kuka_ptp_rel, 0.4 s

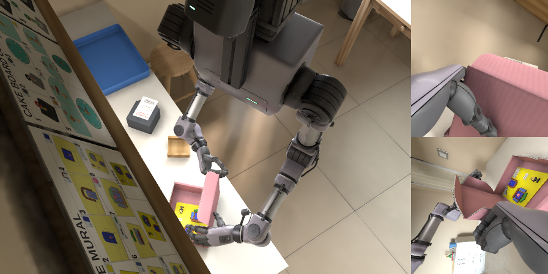R joints -38 -4 90 93 -65 -6, 111 20 213, -13 98 17, 84 20 -50, 0, tips 12 42 121, 21 49 125, 5 51 126, -11 50 122, -29 52 109. L joints -13 3 87 79 -63 -40, 313 54 179, -21 -81 -56, -91 37 -19, 96, tips 14 14 122, 26 -106 124, 5 -106 125, -16 -106 122, -40 -102 103. Torso joints 749. Base. Camera 690 283 1566, -43 -26 -87, -56 83 2

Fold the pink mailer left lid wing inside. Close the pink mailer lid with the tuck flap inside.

R: PTP_REL {A1 -0.36, A2 -0.35, A3 0.24, A4 0.39, A5 1.61, A6 0.36}
L: PTP_REL {A1 -0.75, A2 -0.62, A3 0.50, A4 -0.84, A5 -0.82, A6 -0.16}
L: GRIP(95.7)
L: SET_thumb({thumb_x 1.1, thumb_y -0.4, thumb_z 0.4})
L: SET_index({index_x -0.1, index_y 1.4, index_z 0.4})
